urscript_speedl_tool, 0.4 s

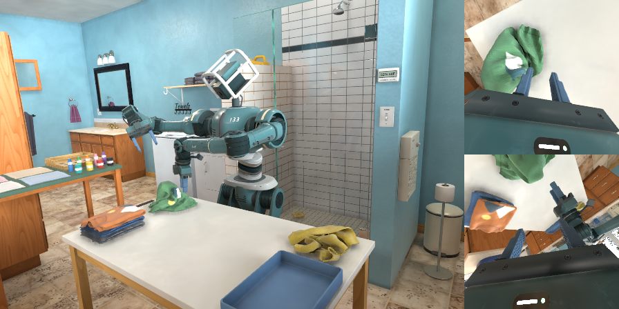R -409 233 1448, 46 73 -50, 88 -32 35, 70. L -243 424 1378, -9 98 20, 36 22 -91, 35. Base. Camera 1382, -1 20 98, 100 5 0

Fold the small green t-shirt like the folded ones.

speedl(in_tool([-0.017, -0.008, 0.009, -0.15, -0.52, -0.38]), a=5) # right
rq_move(92) # right
speedl(in_tool([-0.013, -0.025, 0.063, 0.02, -0.06, -0.30]), a=5) # left
rq_move(176) # left
set_base([0.000, 0.000, 0.000])
